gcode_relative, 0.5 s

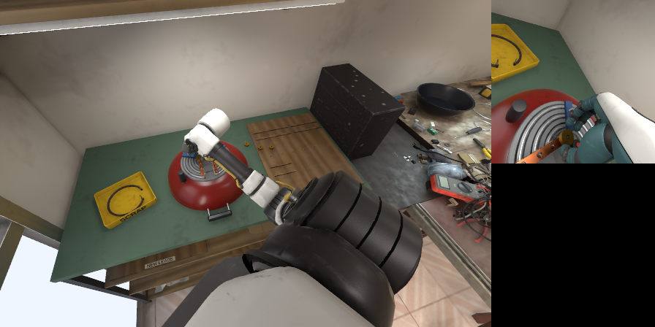R 500 -347 150, 0 -1 -100, 100 2 0, 28, tips 15 25 124, 24 68 125, 6 68 125, -10 40 63, -22 40 57. Base. Head -51 51. Camera 38 -64 732, 40 -49 -78, -78 -63 0

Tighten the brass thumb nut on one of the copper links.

G91 G1 X-0.4 Y-0.3 Z-4.3 A-0.1 B0.3 C55.8 S28.0
M100 (ring) 0.0 1.0 1.8
M100 (little) 0.3 -0.9 1.7
